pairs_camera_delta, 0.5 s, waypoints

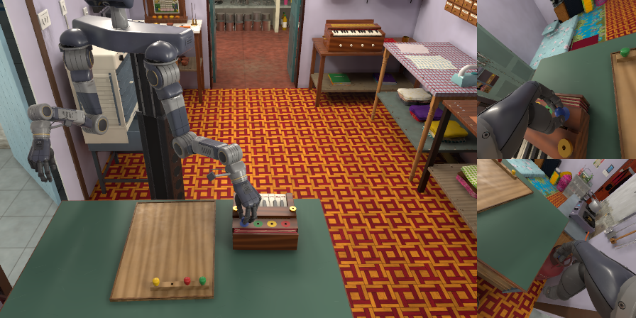R -736 54 1504, 0 83 56, 11 56 -82, 64, tips 15 7 125, 24 86 125, 6 86 125, -10 40 66, -22 39 59. L 22 213 1379, -3 85 53, -62 -44 66, 13, tips 15 -31 124, 24 -59 126, 6 -59 125, -10 -42 56, -22 -41 51. Base. Camera 1890, 0 -83 -56

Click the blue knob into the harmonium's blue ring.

R: position x=-1 y=+0 z=+0 grip=+1 thumb thumb_x=+0 thumb_y=+0 thumb_z=+0 index index_x=+0 index_y=+0 index_z=+0 middle middle_x=+0 middle_y=+0 middle_z=+0 ring ring_x=+0 ring_y=+0 ring_z=+0 little little_x=+0 little_y=+0 little_z=+0 | L: position x=-1 y=+11 z=+9 grip=-13 thumb thumb_x=+3 thumb_y=-22 thumb_z=-8 index index_x=-3 index_y=+13 index_z=-5 middle middle_x=+0 middle_y=+9 middle_z=-4 ring ring_x=+0 ring_y=+0 ring_z=+0 little little_x=+1 little_y=+0 little_z=+0 | base forward=+0 left=+0 turn_left=+0.0
